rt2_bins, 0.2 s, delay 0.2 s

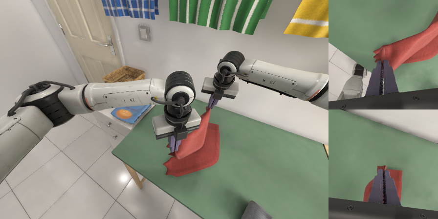R 592 -235 931, 29 -10 -95, -35 -94 0, 3. L 366 -35 931, 0 -1 -100, 28 -96 0, 4. Base. Head 0 45. Camera 151 0 1342, 71 0 -71, 0 -100 0

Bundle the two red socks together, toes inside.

0 115 109 116 128 128 128 249 118 112 116 128 128 128 244 128 128 128 128 128
